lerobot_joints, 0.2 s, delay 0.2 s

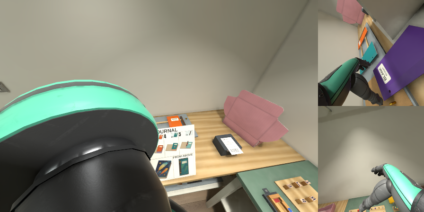R joints 81 110 -34 117 94 -62 75, 379 -427 721, 67 43 -60, 67 -71 24, 96, tips 15 -12 123, 21 106 124, 4 106 125, -13 107 122, -28 104 102. L joints -57 14 51 93 102 -39 -111, 70 604 58, 16 42 -89, -96 28 -4, 96, tips 15 11 123, 21 -106 124, 4 -105 125, -12 -104 121, -28 -102 103. Torso joints 421. Base. Head 58 38. Camera 48 73 694, 42 67 -62, 85 -53 0
{"right_j1.pos": 81.0, "right_j2.pos": 110.1, "right_j3.pos": -34.4, "right_j4.pos": 116.9, "right_j5.pos": 93.9, "right_j6.pos": -62.2, "right_j7.pos": 74.8, "right_grip.pos": 100, "right_thumb_x.pos": 14.9, "right_thumb_y.pos": -12.0, "right_thumb_z.pos": 123.1, "right_index_x.pos": 21.1, "right_index_y.pos": 105.6, "right_index_z.pos": 124.2, "right_middle_x.pos": 3.9, "right_middle_y.pos": 106.3, "right_middle_z.pos": 125.3, "right_ring_x.pos": -12.5, "right_ring_y.pos": 106.7, "right_ring_z.pos": 121.6, "right_little_x.pos": -28.1, "right_little_y.pos": 104.4, "right_little_z.pos": 102.2, "left_j1.pos": -56.7, "left_j2.pos": 13.5, "left_j3.pos": 51.3, "left_j4.pos": 93.3, "left_j5.pos": 101.8, "left_j6.pos": -39.0, "left_j7.pos": -110.6, "left_grip.pos": 100, "left_thumb_x.pos": 15.2, "left_thumb_y.pos": 10.8, "left_thumb_z.pos": 123.3, "left_index_x.pos": 20.8, "left_index_y.pos": -105.7, "left_index_z.pos": 124.2, "left_middle_x.pos": 3.9, "left_middle_y.pos": -105.1, "left_middle_z.pos": 125.4, "left_ring_x.pos": -12.3, "left_ring_y.pos": -104.2, "left_ring_z.pos": 121.4, "left_little_x.pos": -27.7, "left_little_y.pos": -102.2, "left_little_z.pos": 103.5, "t1.pos": 421.4, "forward.pos": 0.0, "left.pos": 0.0, "turn_left.pos": 0.0, "pan.pos": 57.9, "tilt.pos": 38.0}

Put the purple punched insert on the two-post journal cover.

{"right_j1.pos": 81.0, "right_j2.pos": 110.0, "right_j3.pos": -34.2, "right_j4.pos": 116.8, "right_j5.pos": 93.9, "right_j6.pos": -62.4, "right_j7.pos": 74.8, "right_grip.pos": 100, "right_thumb_x.pos": 14.9, "right_thumb_y.pos": -12.0, "right_thumb_z.pos": 123.1, "right_index_x.pos": 21.1, "right_index_y.pos": 105.6, "right_index_z.pos": 124.3, "right_middle_x.pos": 3.9, "right_middle_y.pos": 106.3, "right_middle_z.pos": 125.3, "right_ring_x.pos": -12.6, "right_ring_y.pos": 106.7, "right_ring_z.pos": 121.6, "right_little_x.pos": -28.1, "right_little_y.pos": 104.4, "right_little_z.pos": 102.2, "left_j1.pos": -56.0, "left_j2.pos": 11.3, "left_j3.pos": 53.6, "left_j4.pos": 95.8, "left_j5.pos": 92.4, "left_j6.pos": -57.9, "left_j7.pos": -94.6, "left_grip.pos": 100, "left_thumb_x.pos": 15.2, "left_thumb_y.pos": 16.0, "left_thumb_z.pos": 121.5, "left_index_x.pos": 20.8, "left_index_y.pos": -109.6, "left_index_z.pos": 122.5, "left_middle_x.pos": 3.9, "left_middle_y.pos": -110.0, "left_middle_z.pos": 123.6, "left_ring_x.pos": -12.3, "left_ring_y.pos": -111.2, "left_ring_z.pos": 119.7, "left_little_x.pos": -27.2, "left_little_y.pos": -105.9, "left_little_z.pos": 101.0, "t1.pos": 420.5, "forward.pos": 0.1, "left.pos": -0.1, "turn_left.pos": 0.0, "pan.pos": 57.8, "tilt.pos": 37.9}
